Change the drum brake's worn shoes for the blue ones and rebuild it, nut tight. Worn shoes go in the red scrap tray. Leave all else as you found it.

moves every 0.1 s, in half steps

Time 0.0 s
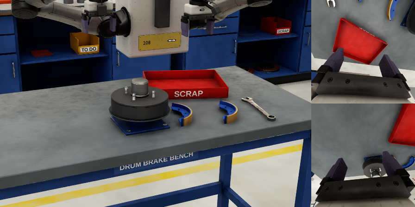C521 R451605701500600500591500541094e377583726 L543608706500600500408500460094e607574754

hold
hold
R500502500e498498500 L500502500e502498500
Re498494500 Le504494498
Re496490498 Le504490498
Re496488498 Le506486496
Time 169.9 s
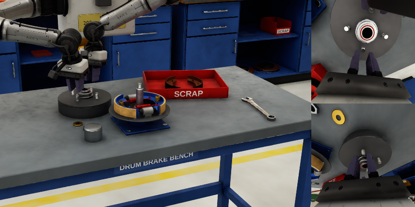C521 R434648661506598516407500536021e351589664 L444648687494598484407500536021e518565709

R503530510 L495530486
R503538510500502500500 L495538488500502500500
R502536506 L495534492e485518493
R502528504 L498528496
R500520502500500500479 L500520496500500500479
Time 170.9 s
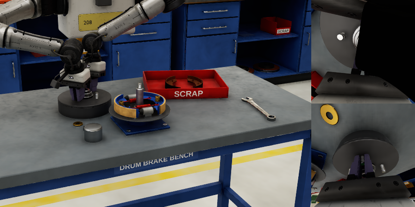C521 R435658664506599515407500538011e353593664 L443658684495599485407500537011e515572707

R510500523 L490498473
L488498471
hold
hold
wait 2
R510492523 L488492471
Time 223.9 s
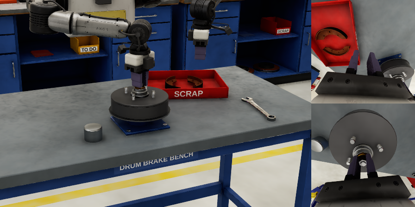C521 R490637642500600500572500570018e411584659 L546628696500600500485500401025e580555765

R500500500500614500500
R500500500500616500500e502494500 Le500500500
R500500500500614500500
R500500500500614500500
R500500500500614500500e502498500
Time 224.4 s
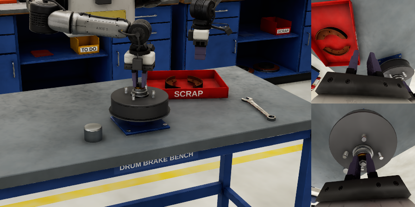C521 R490637642500600500596500473018e411583659 L546628696500600500485500401025e580555765

R500500500500616500500
R500500500500610500500e502494500 Le498498500
R500500500500602500500
R500500500500582500500
R500500500500558500500
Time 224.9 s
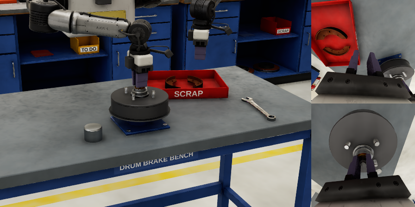C521 R490637642500600500541500409018e411583659 L546628696500600500485500401025e580555765

R500500500500530500500
hold
hold
R500500500500502500512
hold
hold
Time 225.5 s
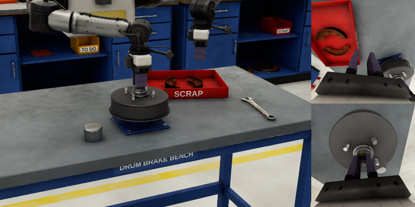C521 R490637642500600500533500405021e411583659 L546628696500600500485500401025e580555765

hold
hold
hold
R500498500 L504500498500500500509
R500484500 L519504491500498500500
R500468500500496500500e500476500 L541508481500490500500e510526503
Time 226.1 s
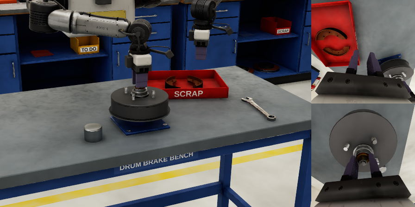C521 R490636642500600500532500405030e411582659 L547628695500600500485500401025e580555765

R494466496500476500500 L566514467500468500500e512540499
R485476491502454500500 L585520458500446500500e505532490
R473484486500428500500 L599524453500424500500e499522482
R465486480500408500500 L605526449500408500500e494522472
R460492477500398500500 L605528449500398498500e489524463
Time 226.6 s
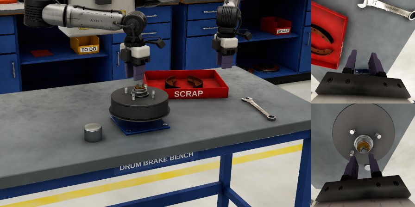C521 R485629639500600500574500432030e406578658 L570633684499600500538501408034e581563761

R458494475500394500500 L601528449500394498500e485526457
R456496475500394500500 L595530453498394498500e481524451
R454498475500396500500 L591532456498392498500
R452500475500396500500 L585536458500392498500
R450500473500394500500e460502497 L577540461500396500500
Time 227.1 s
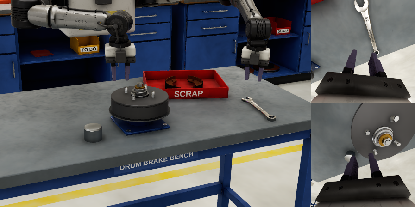C521 R475628633501600500599499512030e395580656 L593640673500600500596500471034e575572748

R450500471500396502500e462500499 L556546470498420498500
R448500472500398500500e460498499 L537548481500444498500e462532448
R446502472500398500500 L519546491500470498500e471522462
R444502468500396500500 L506536494498488498500
R439502466500394500500 L500524498
